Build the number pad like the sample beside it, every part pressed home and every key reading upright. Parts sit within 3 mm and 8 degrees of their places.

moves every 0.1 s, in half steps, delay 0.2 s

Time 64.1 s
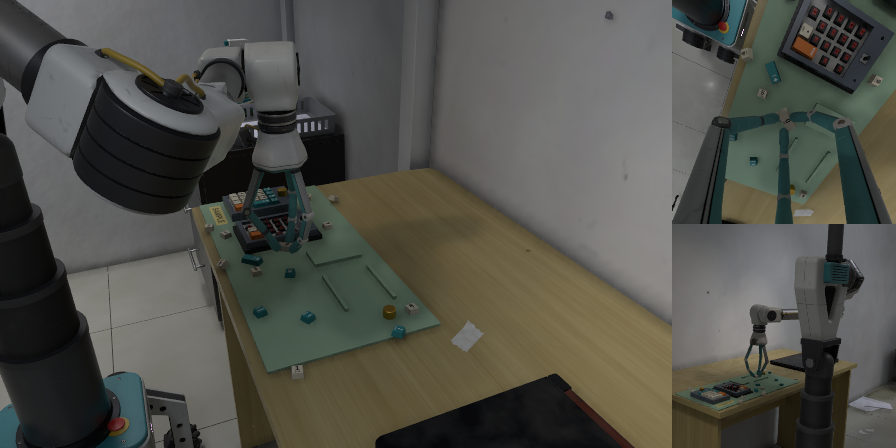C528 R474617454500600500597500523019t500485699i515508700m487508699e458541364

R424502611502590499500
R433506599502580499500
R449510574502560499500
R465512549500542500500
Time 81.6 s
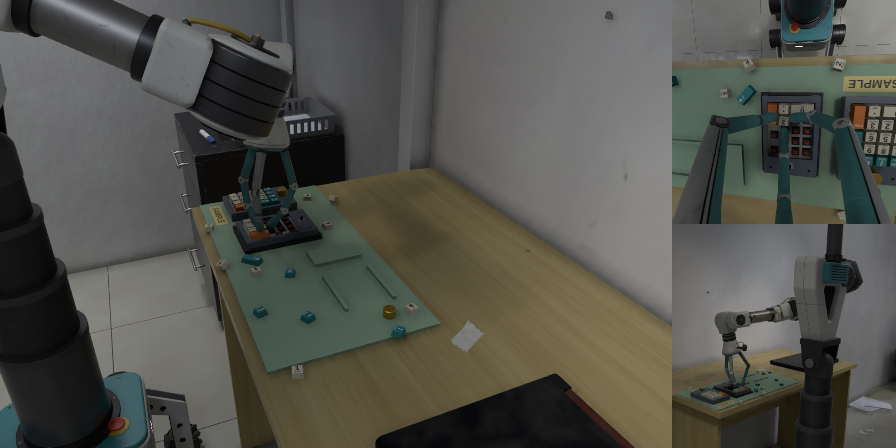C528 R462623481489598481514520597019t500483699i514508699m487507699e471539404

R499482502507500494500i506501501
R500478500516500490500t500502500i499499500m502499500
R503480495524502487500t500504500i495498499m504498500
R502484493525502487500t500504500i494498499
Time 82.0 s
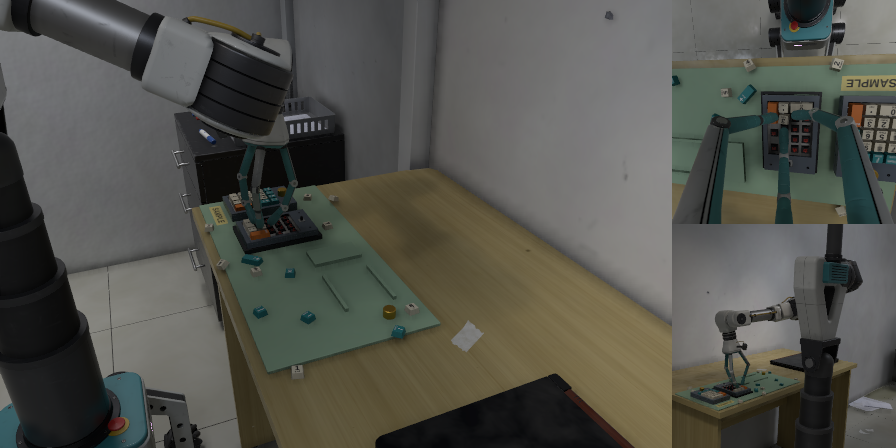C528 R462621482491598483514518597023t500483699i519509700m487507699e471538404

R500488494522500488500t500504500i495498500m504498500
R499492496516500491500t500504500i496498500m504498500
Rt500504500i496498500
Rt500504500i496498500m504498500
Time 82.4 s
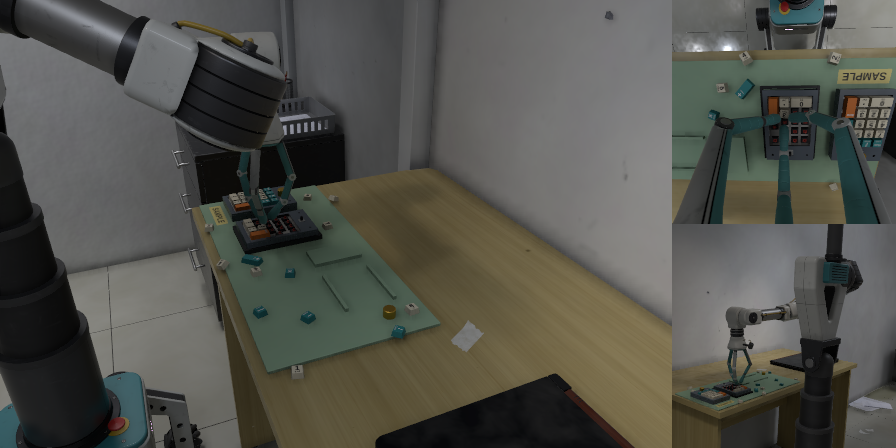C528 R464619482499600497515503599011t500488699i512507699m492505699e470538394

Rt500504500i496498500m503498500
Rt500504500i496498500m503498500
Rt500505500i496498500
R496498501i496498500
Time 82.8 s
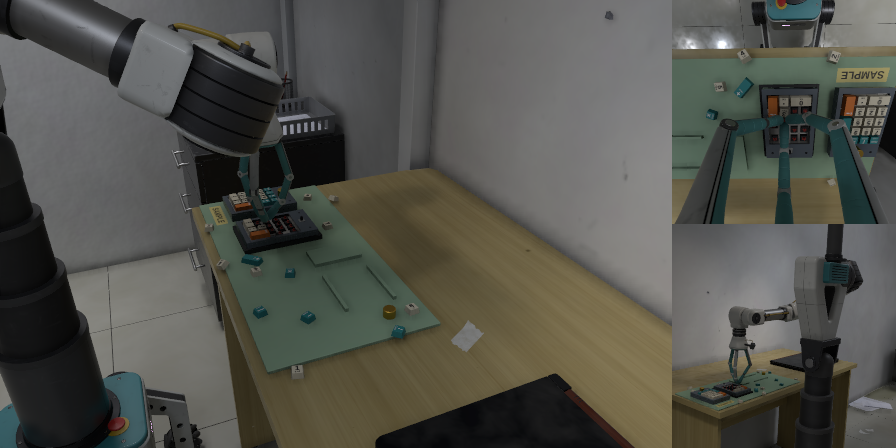C528 R464619482499600500516501599001t500493700i507504699m496503700e469538391

R489504497501500498500t500501499i499499499m501499499
R482510494t500506498i493496497m507495497
R482514494
R489512499
R496510499
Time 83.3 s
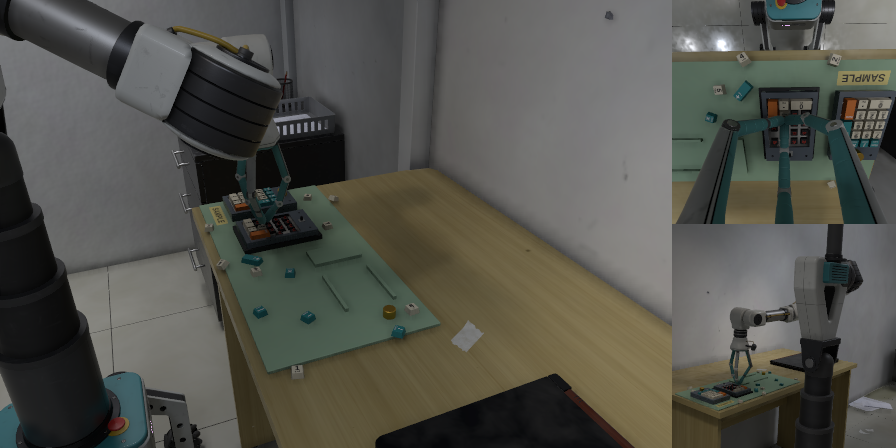C528 R462620481500600500515500599000t500495700i506503699m496503700e469539390

R498506501
R498502501500490500500e503492497
R498500501500482500500
R498500501500482500500
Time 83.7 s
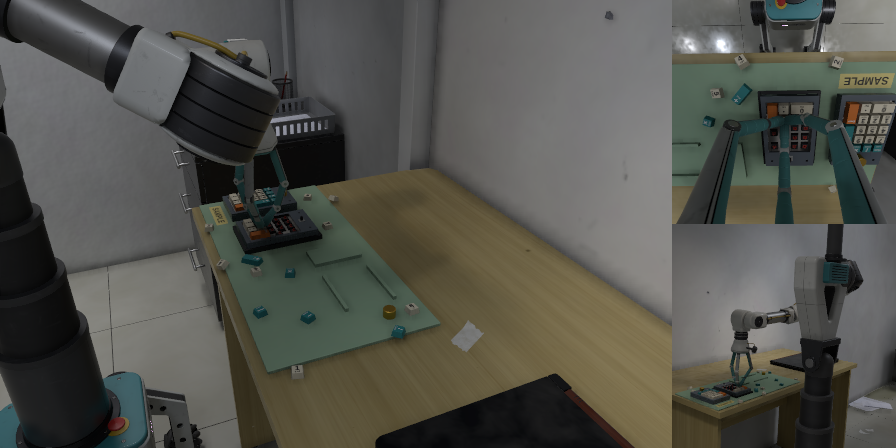C528 R462622481500600500515500599000t500495700i506503699m496503700e468540390

R496500501500486500500
hold
R496502501
R498504501
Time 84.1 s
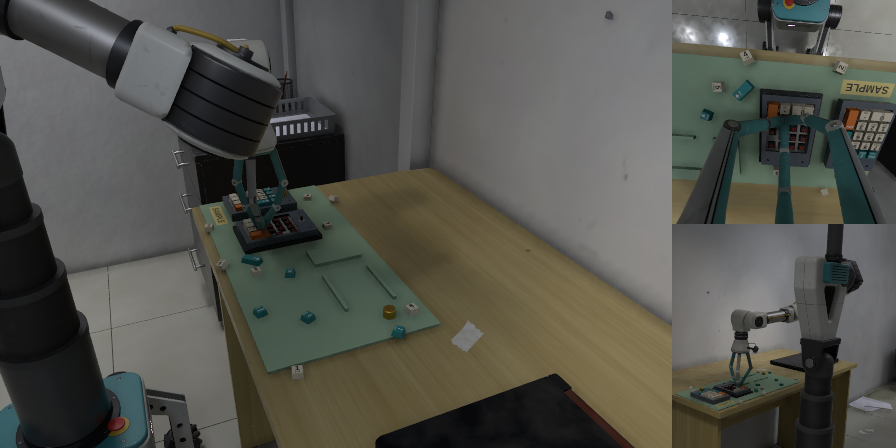C528 R462622481500600500506500600000t500495700i506503699m496503700e469539390

R498510501
R498520501
R496530501
R496538501
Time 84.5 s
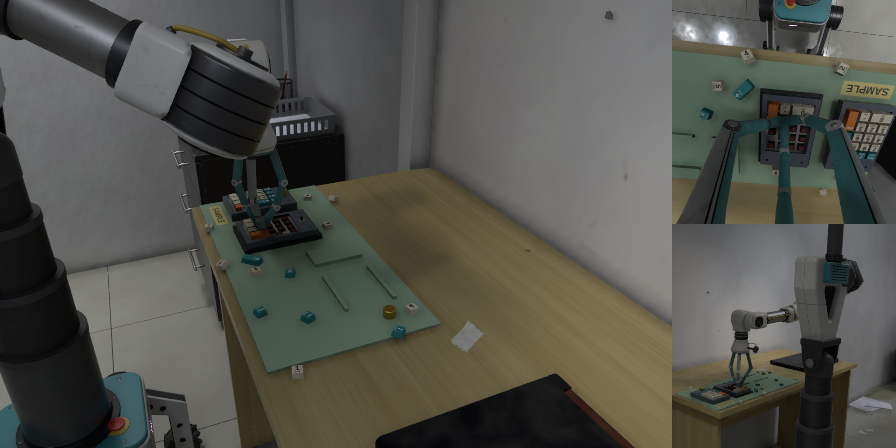C528 R462622481501600500505499600000t500495700i506503699m496503700e469539390

R498542501
R498542501
hold
hold
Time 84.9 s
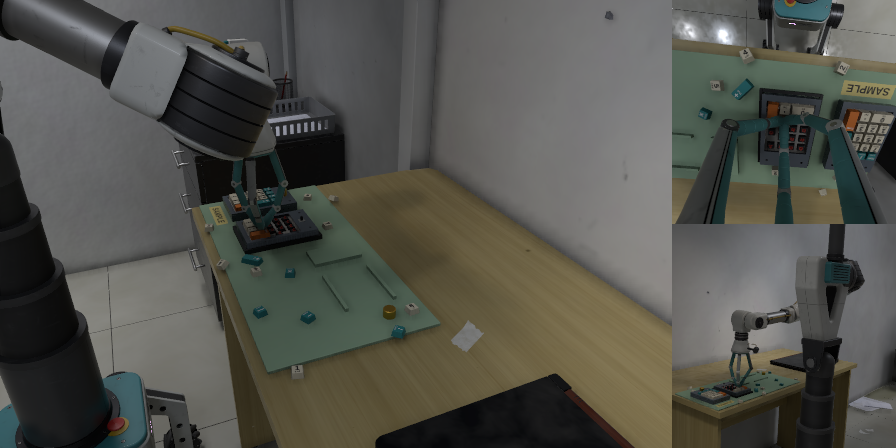C528 R462622481501600501504499600000t500494699i506502699m496503699e469539390

R498522499
R498502499t500506499i494498499
R498490499t500501500i498500500m502499500
R494482502t500492500i506504500m493503500
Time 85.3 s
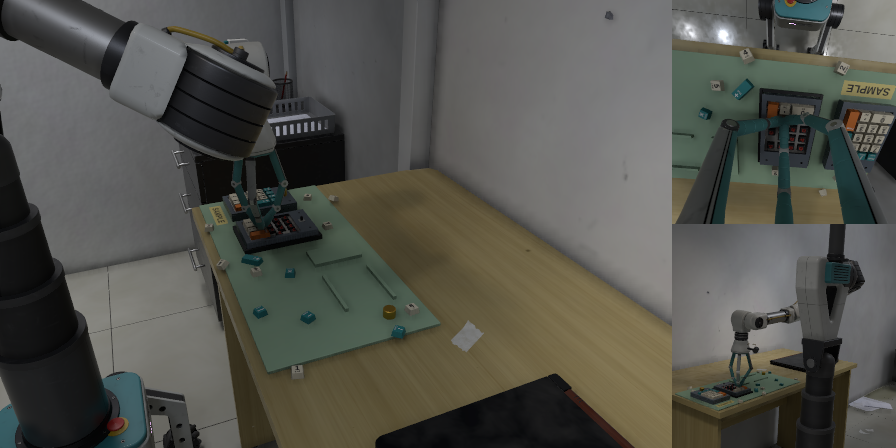C528 R462622481501600500504499600000t500495699i506503699m496503699e469539391

R483476507500506500500t500486500i511506500m488506500
R464476514500512500500i510506500m488506500
R433482526500524500500
R405486538500536500500t500498500e493530543
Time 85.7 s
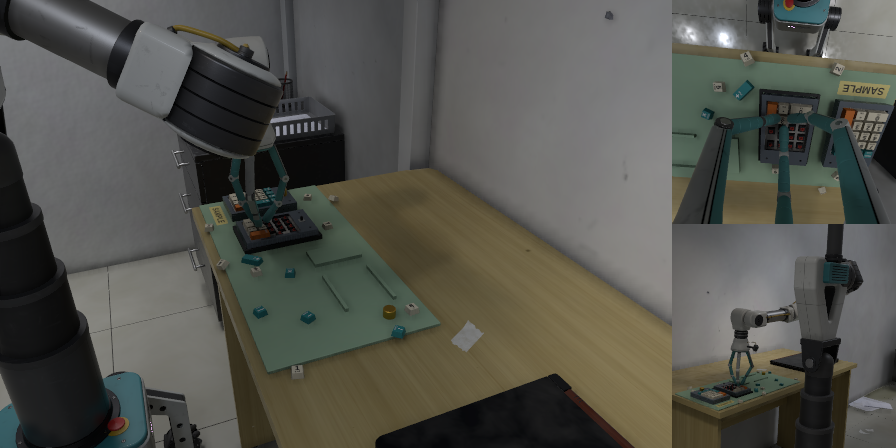C528 R460620481500600500506500600018t500484699i513508699m488507699e469539390

R384490546500544500500
R384496548500544500500
R405510538500536500500
R433524526500526500500
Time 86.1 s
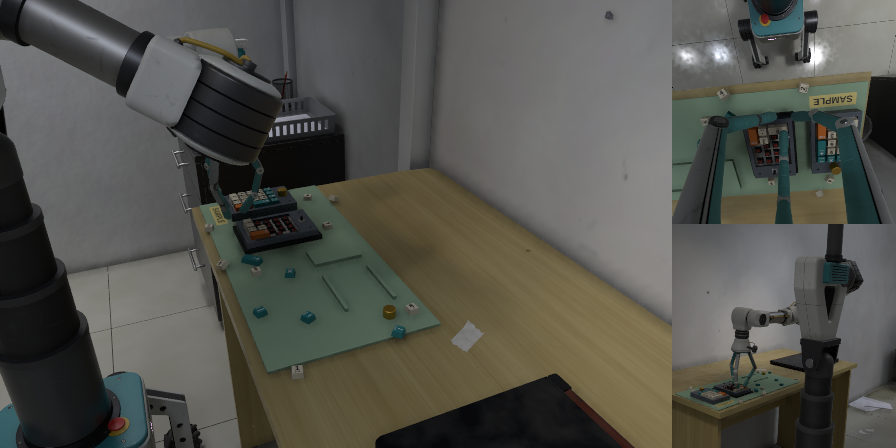C528 R445618488500600500527500596027t500480699i517510699m483510699e468543398

R464530514
R485528506
R497518503
R498508501
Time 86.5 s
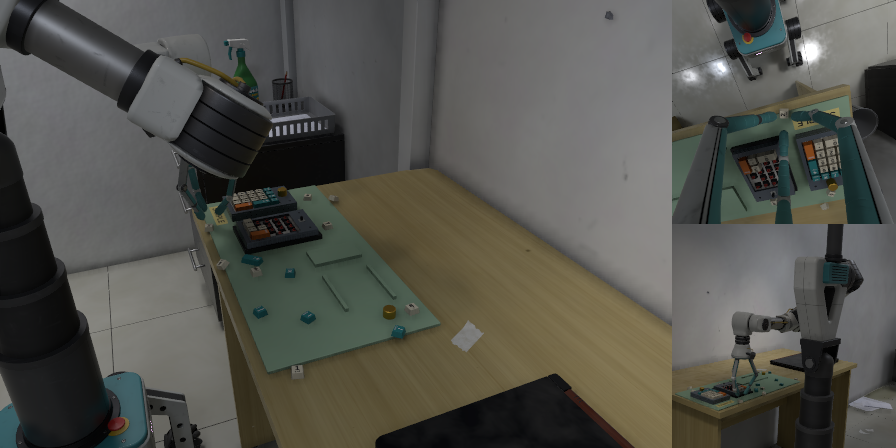C528 R434621492500600500541500591027t500480699i517510699m483510699e464551406

R498502501
hold
hold
R498508501
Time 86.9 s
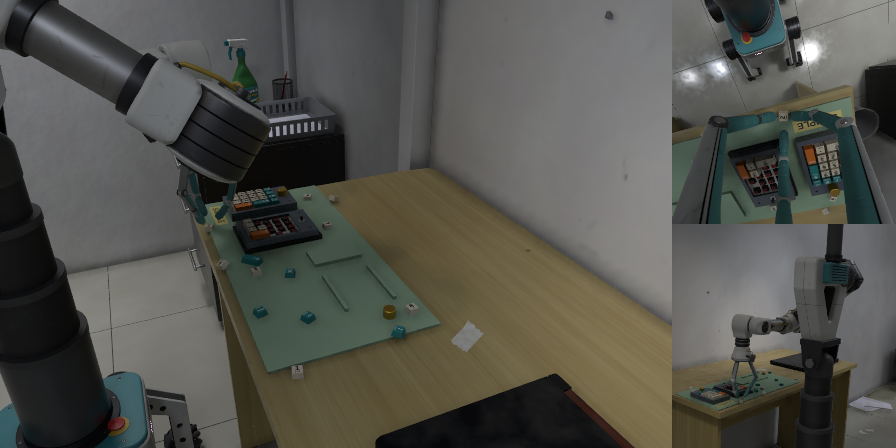C528 R434623492500600500541500591027t500480699i517510699m483510699e463552406

R500518500
R500524500
R501522502
R498514501
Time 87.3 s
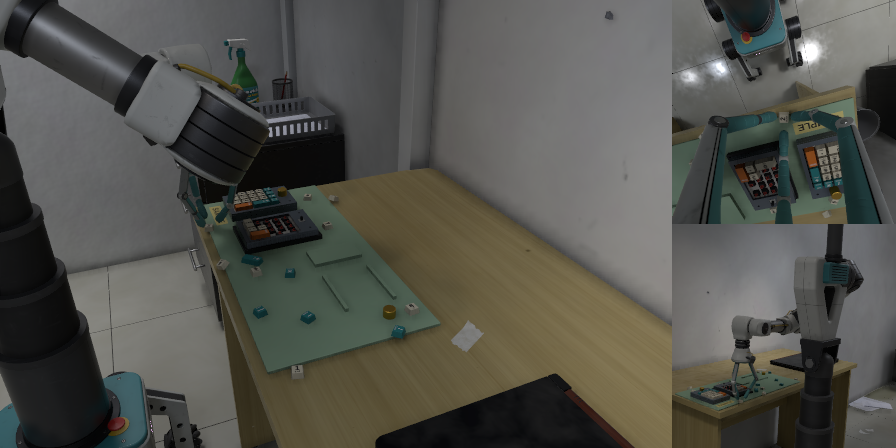C528 R434625492500600500541500591027t500480699i517510699m483510699e463553405

R496508501t500503500i498499500m502499500
Rt500505500i496498500m504498500
Rm504498500
Rt500505500i496498500m504498500
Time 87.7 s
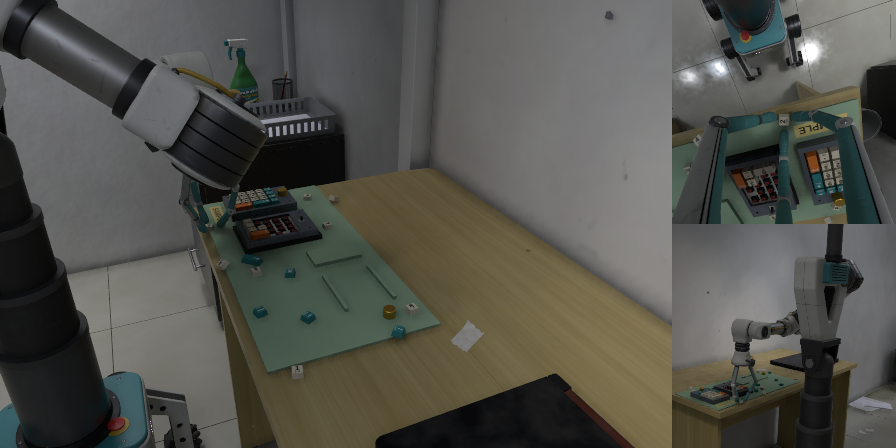C528 R434628492500600500541500591024t500482699i516509699m484509699e462554405

Rt500505500i496498500m504498500
Rt500501500i500499500m504498500
Rt500503498i495496498m504498498
hold
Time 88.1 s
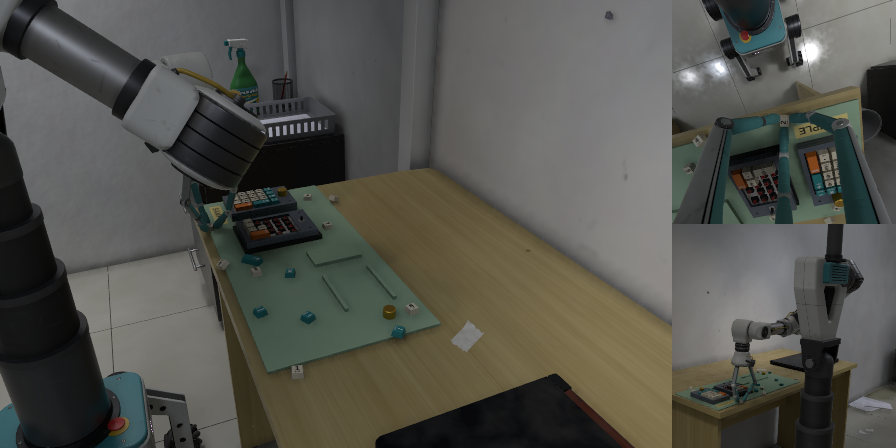C528 R434628492500600500541500591015t500487700i512508700m489506699e462554405

R498498501t500505499i493495498m504498499
R498486501
R500472500500498500500i494495498
R502456501501490502500i495495498
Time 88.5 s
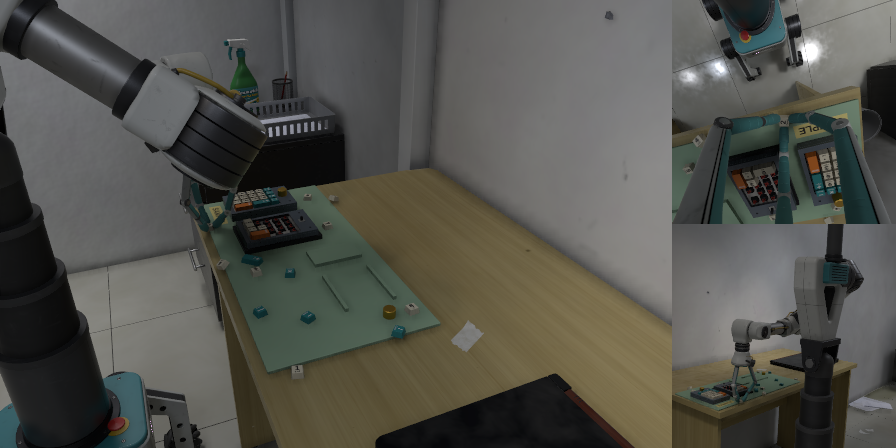C528 R434628492500600500541500591013t500487699i512508699m490506699e462554405

R508448500499480502500
R520450497497460505500
R530460496496440507500e534440497
R540476493495418512500
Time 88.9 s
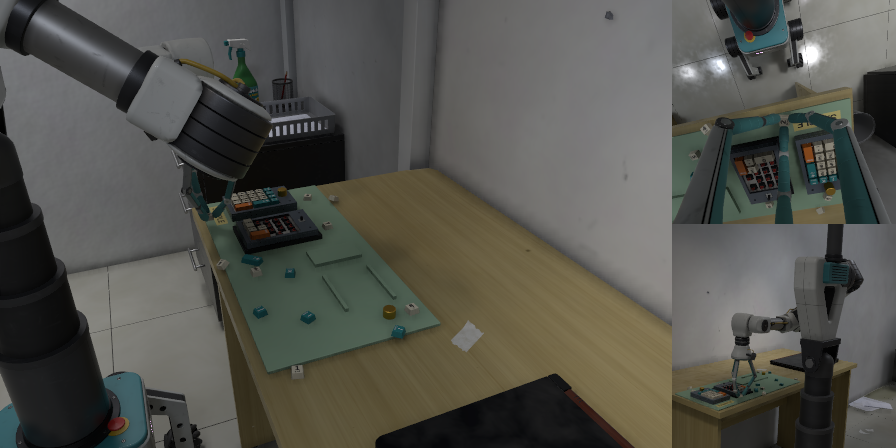C528 R435621492499600500534500594013t500487700i512507700m490506699e464551405

R546488494496406516500
R550496493498400517500
R550498493501398518500
R549498491503396520500
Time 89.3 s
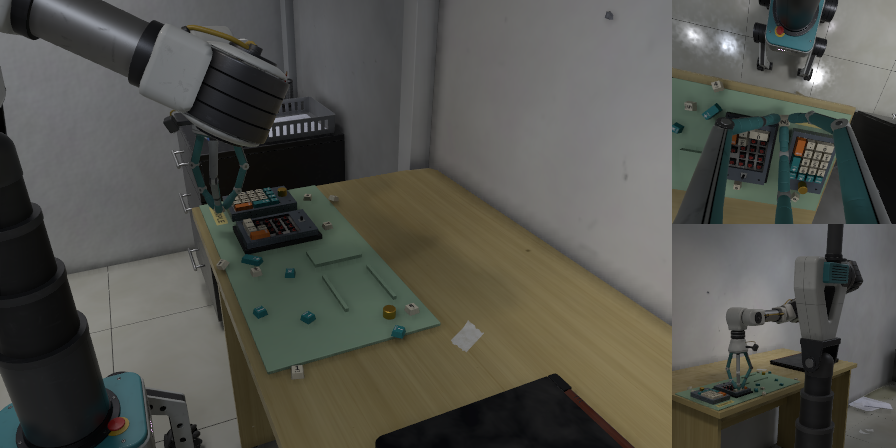C528 R442617490493600496486503599013t500487700i512507700m490506699e469541405

R551498490503396520500
R552498492506396521500
R550498493508398523500
R546504494510406522500
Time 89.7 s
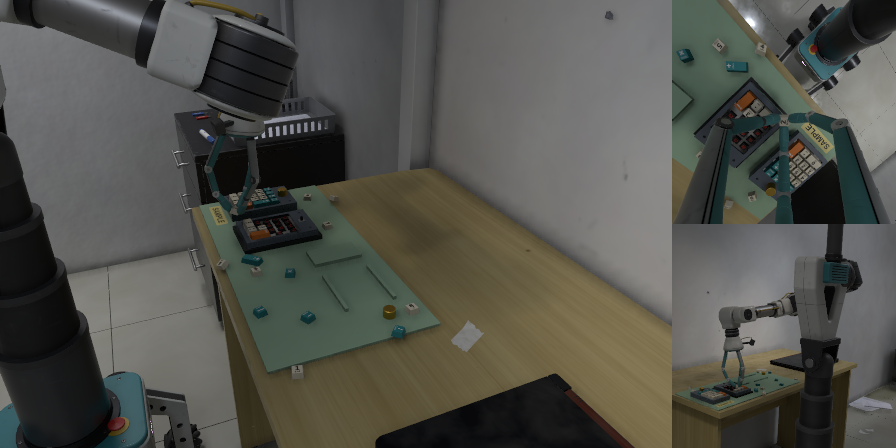C528 R450617488485598490431497572013t500487700i512507700m490506699e473534405

R540506493510418520500
R530512496509438516500
R518514497505458511500
R508512500503478505500i495494498m502499499
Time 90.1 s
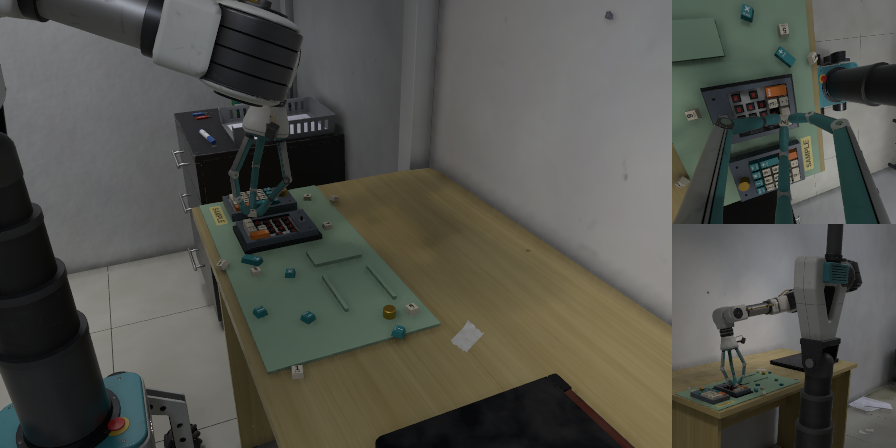C528 R458618486478597486405482526013t500487700i512507700m490506699e474530407

R502508499
R498504501
hold
hold
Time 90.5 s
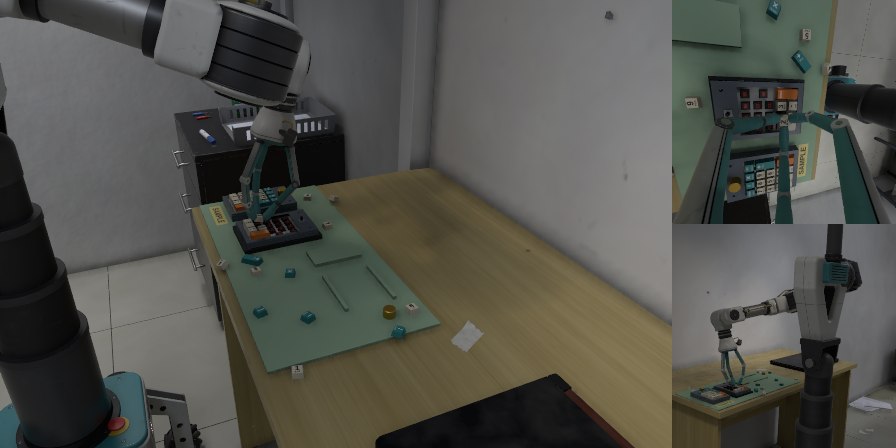C528 R460620486476596485403478512013t500487700i512507700m490506699e474530408

hold
R500504500
R502510499499502498500
R502512499
R500510500
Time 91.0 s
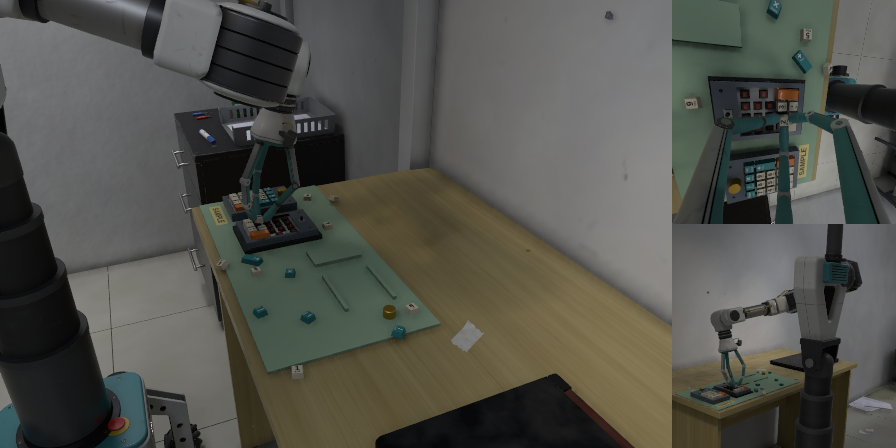C528 R460621486477596485403478512013t500487700i512507700m490506699e474531408

R498506501
hold
hold
Rt500504499i496496498m501500500
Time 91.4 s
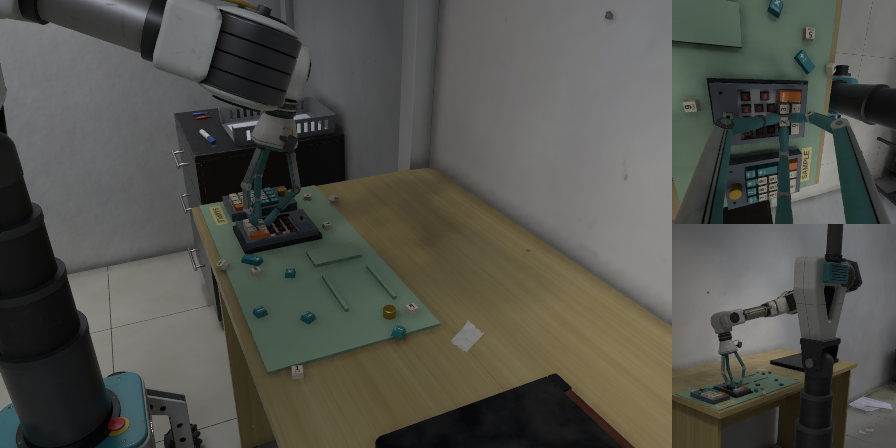C528 R461623486477596485403479513013t500487700i512507700m490506699e474532408

R498500501t500501500i499499500
Rt500499500i501500500m499500500
Rt500499500i501501500m499500500
Rt500498500i502501500m498501500
Rt500498500i503501500m498502500
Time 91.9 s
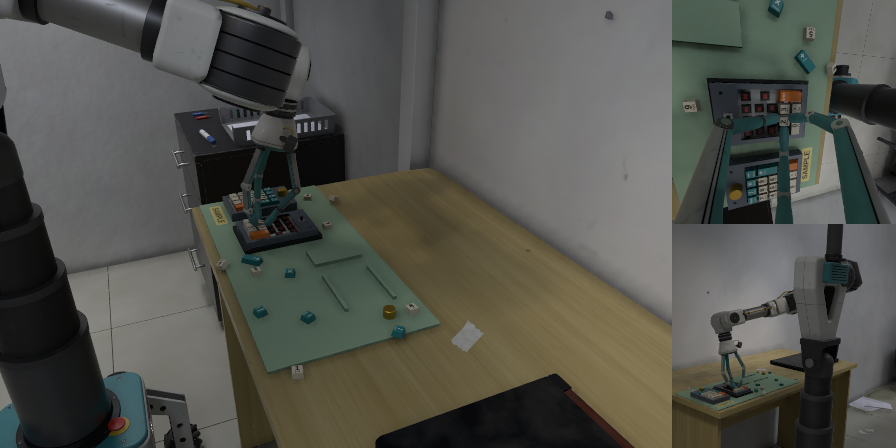C528 R461623486477596485403479513014t500486700i512507700m490506699e474532408

Rt500496500i505503501m496503500
Ri506503501m497502500
hold
Ri501500500
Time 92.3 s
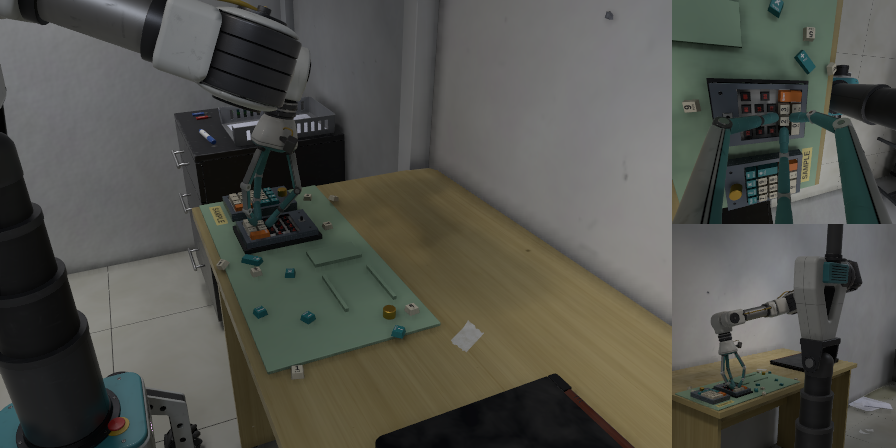C528 R461623486477596485403479513020t500483700i515509699m487508699e473532408

Ri501500500
R499492502
R499488502
R497480503506500490500i500499500m499500500
R492478502513500480500t500504500i497498500m502498500
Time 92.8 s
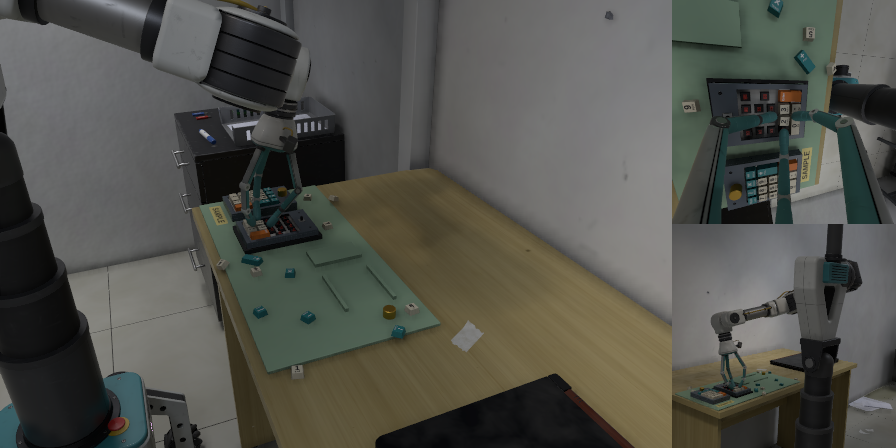C528 R461623486477596485403479513025t500481700i518510700m485509700e473532408

R486478502519500470500t500506500i495497500m504497500e503488456
R482482501521500470500t500506500i495497500
R482488503518500474500t500506500i495497500m505498500
R486492502514500482500t500506500i495497500m505498500
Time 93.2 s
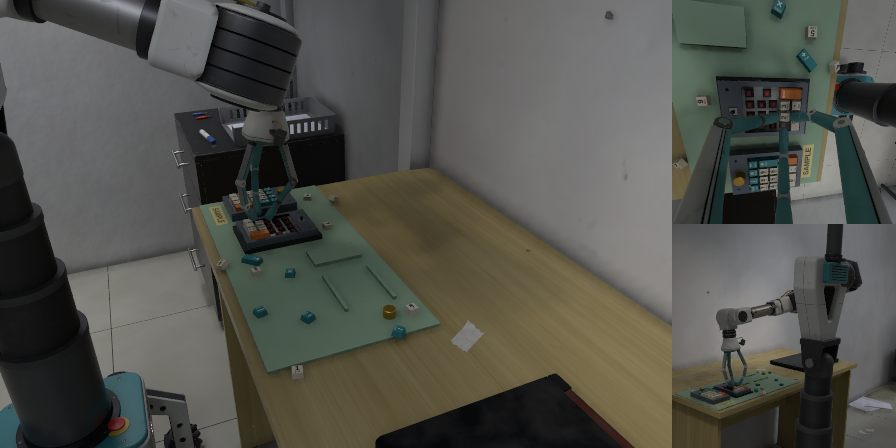C528 R460620487489599492401490512017t500486700i514508700m488507700e474530403

R490494503508500490500t500506500i495497500m505498500
Rt500506500i495497500m504497500
R496498501499500498500t500505500i495497500m504497500
Ri495497500m504497500
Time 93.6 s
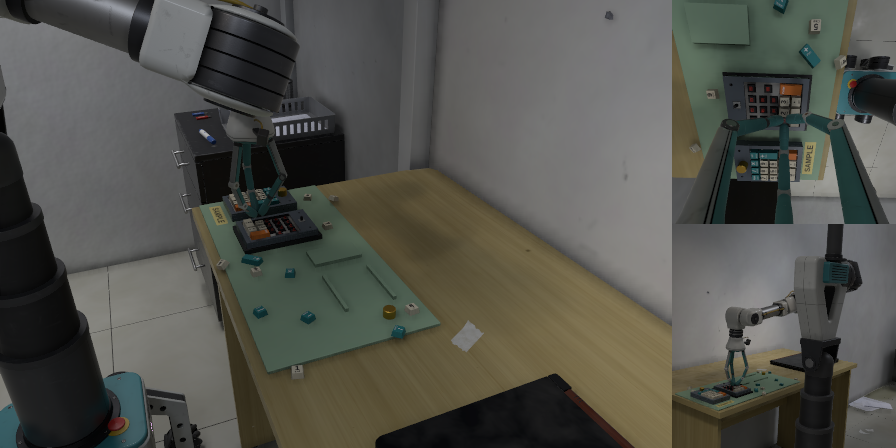C528 R459618487500600500401500511003t500493700i508504700m493504700e474530398

Rt500507497i493496497m506496497
Rt500507497m507496497
R502504491
R506510484500502500500i493496497m507495497
R504514484
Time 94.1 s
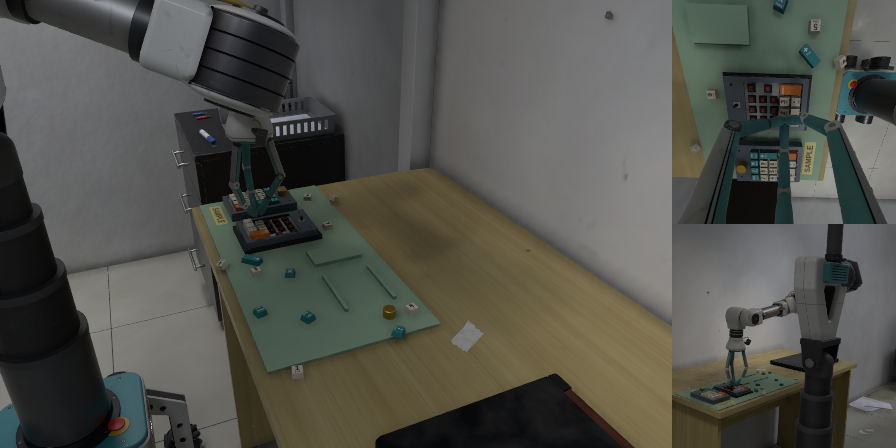C528 R459619487500600500401500511000t500496700i505503700m495504700e473531399

R502512491
R499510498
R498506501500498500500
R498504501500490500500
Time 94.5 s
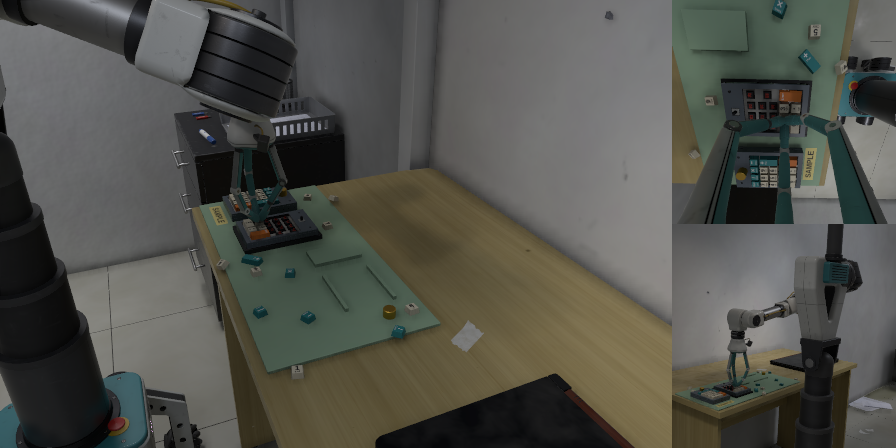C528 R460621485500600500401500512000t500496700i505504700m495504700e473531396

R496500501499480498500
R498500501499480498500
R496502501500484500500
hold
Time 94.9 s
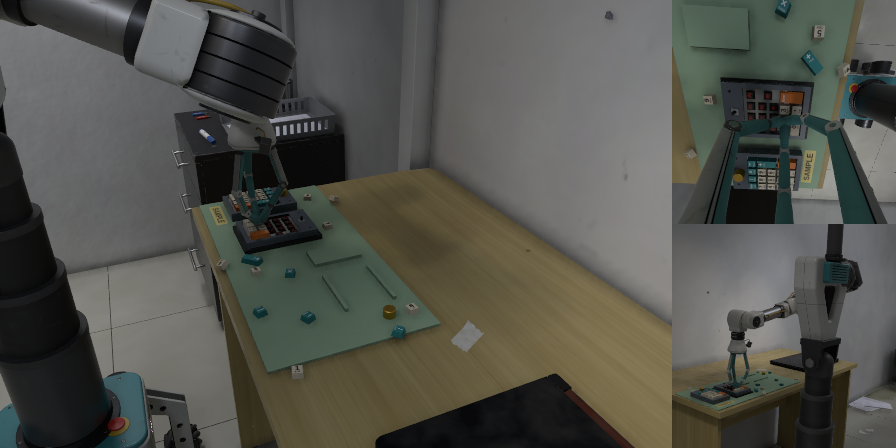C528 R460622485500600500400500507000t500496700i505504700m495504700e473531396

R498502501
R498506501
R498510501
R498522501
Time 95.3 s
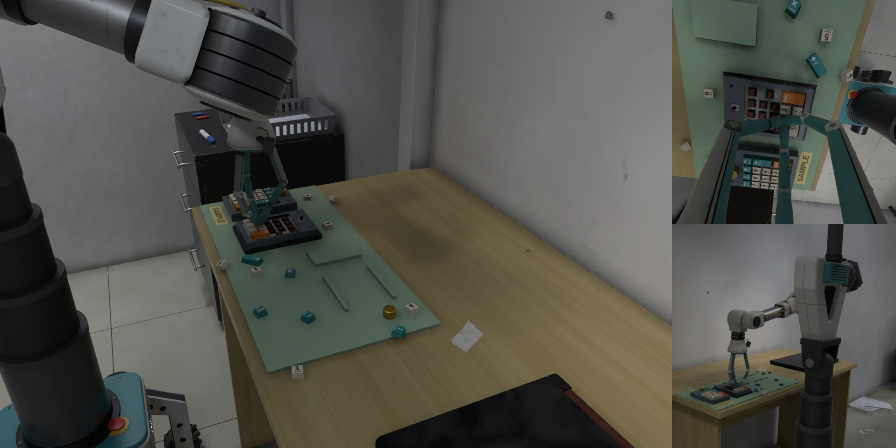C528 R460622485500600500400500500000t500496700i505504700m495504700e473531396

R496532501
R496538501
R496542501
R496544501
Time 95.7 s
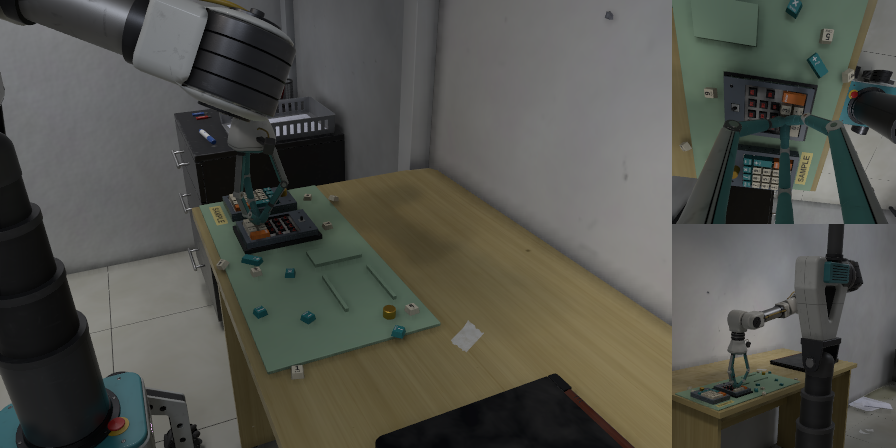C528 R460622485501600500400501500000t500496699i506504699m496504699e473531397

hold
hold
R496522499
R494502500m506494499
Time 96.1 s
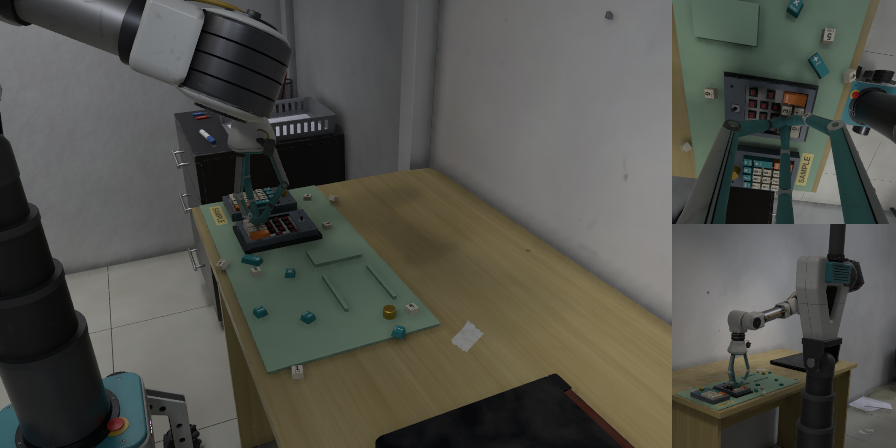C528 R461622485501600501400501500000t500497698i506505698m496505698e473532397

R496490499t500501500i496497500m503496500
R495482497t500501501i499499501m500498501
R499478488500504500500t500501499i499499499m501498499
R505480472499508498500t500506498i494496497m506496497
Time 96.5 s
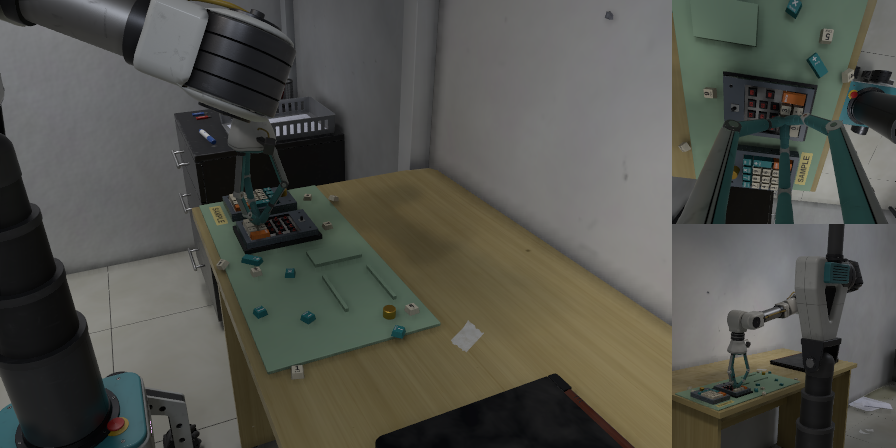C528 R460622485500600500400500500000t500496700i506504699m495504699e473531397

R515486440500518500500i493496497m507495497
R521488409500526500500
R530490380502534499500e476472372
R534490363500540500500e464468358
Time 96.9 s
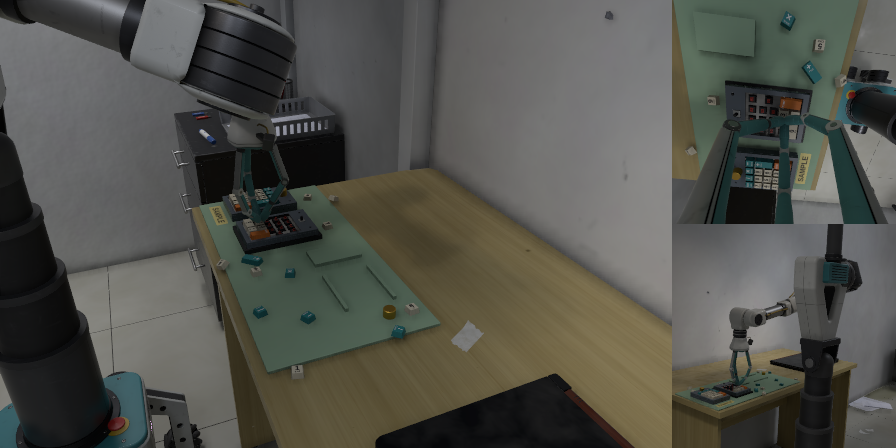C528 R461619481500600500400500505000t500496700i506504699m495504699e473530392

R537494353500542500500e451468356
R539496351500544500500e439468359
R537498351500544500500e431466365
R536498349500544500500e425460373
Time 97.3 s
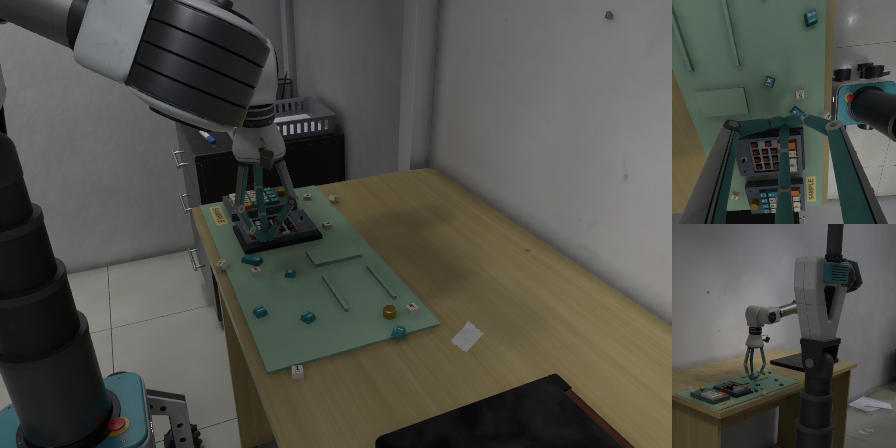C528 R468618458500600500404500527000t500496700i505504699m495504700e467525368

R537500351498544501500e421458384
R539500351498544501500e418456394
R539498351498544501500m506496498e417456406
R537500353500542500500t500505498e418454417
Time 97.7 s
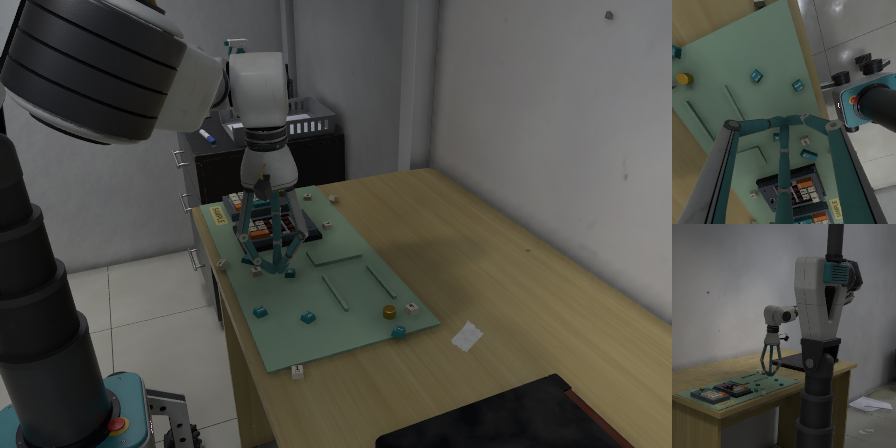C528 R475618432500600501414500551000t500496700i505504699m495504700e455518346

R534506363500540500500
R530516380500534500500
R522522411498526501500
R515526440498518501500
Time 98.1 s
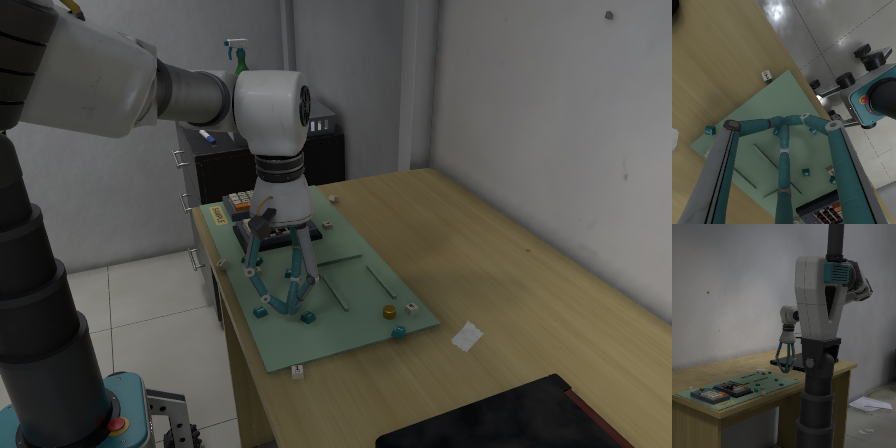C528 R481618406500600501430499572000t500496700i505504699m495504700e441511331

R506522469
R501518487499504498500m505497497
hold
hold
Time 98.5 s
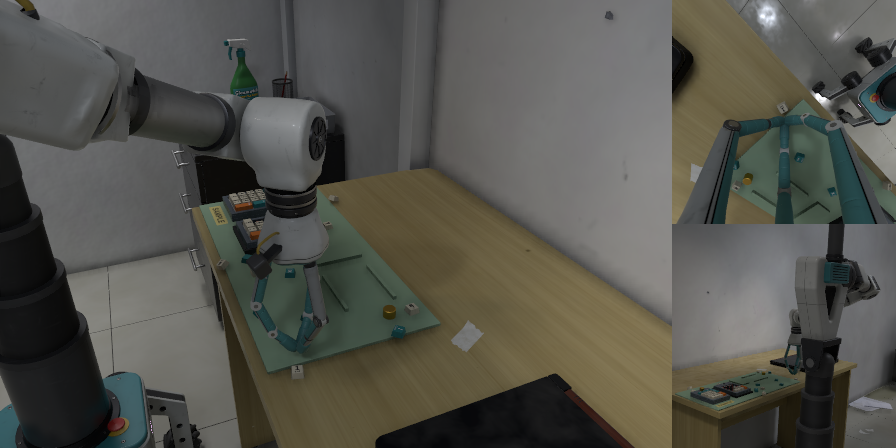C528 R485623393499600501440499580000t500496700i505504699m495504700e436509327

hold
R492508494498502501500
R488516485t500504498i495497498
R490518484
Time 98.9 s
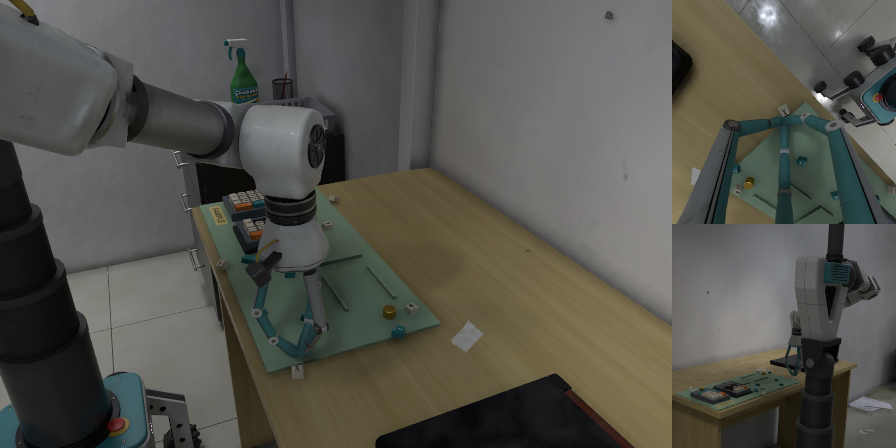C528 R485624392500600501441499580000t500496699i505504699m495504699e436509327

R494514491
R498508499
R498504501
R497500497
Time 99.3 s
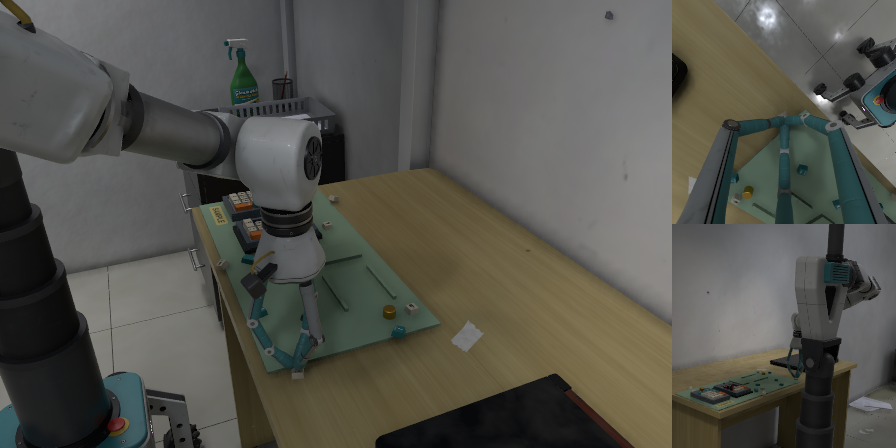C528 R484627390500600500441500581000t500496699i505504699m495504699e435509327

R498500492
R497500490
R497498490
hold
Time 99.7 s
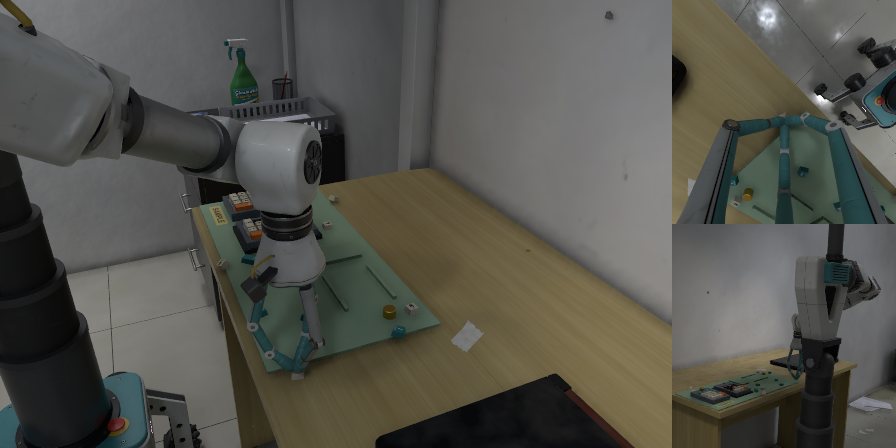C528 R484628390500600500441500581000t500496699i505504699m495504699e435509327

R497494497m506496498
R498490501t500505499i495496498
R499484502
R499484504t500501499i499499499m502498499
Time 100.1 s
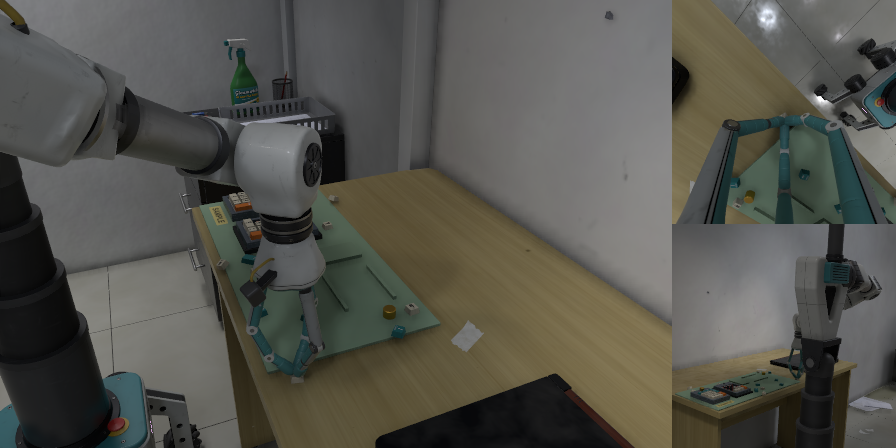C528 R484628388500600500441500581000t500496699i505504699m495504699e434509326

R499486502t500492500i506503500m494503500
R497492503t500486500i511506500m489506500
Rt500487500m489506500
hold
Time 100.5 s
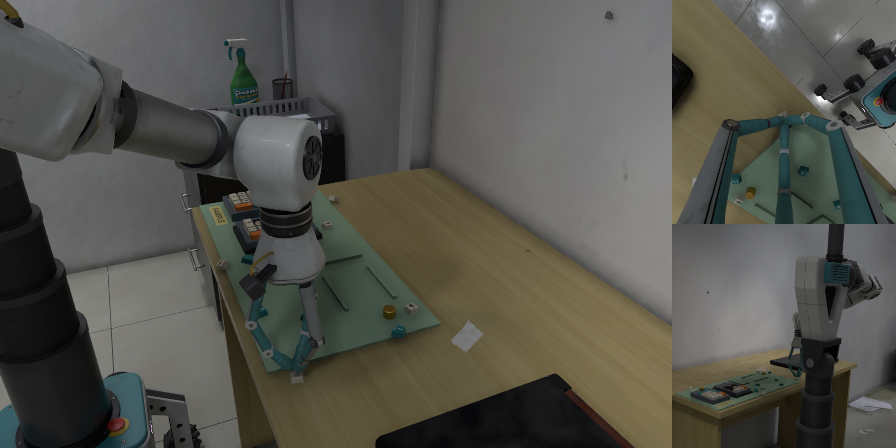C528 R484626388500600500441500581002t500493699i507504699m494504699e434508326

R496498501502500499500
hold
hold
hold
